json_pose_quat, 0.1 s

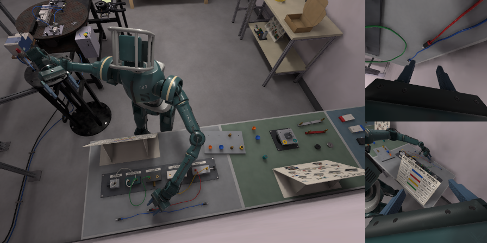R 330 -261 1361, 35 74 -58, 93 -19 32, 110. L 669 331 944, 61 -37 -70, 53 85 1, 54. Base. Camera 665 489 2099, -46 -15 -88, -36 93 3
{"right": {"position": [0.330, -0.261, 1.361], "rotation": [0.163, -0.639, -0.616, -0.431], "gripper": 0.110}, "left": {"position": [0.669, 0.331, 0.944], "rotation": [0.371, 0.255, 0.887, -0.100], "gripper": 0.054}, "base": [0.000, 0.000, 0.000]}

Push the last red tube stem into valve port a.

{"right": {"position": [0.331, -0.262, 1.361]}, "left": {"position": [0.669, 0.330, 0.933], "rotation": [0.371, 0.263, 0.885, -0.103], "gripper": 0.025}}
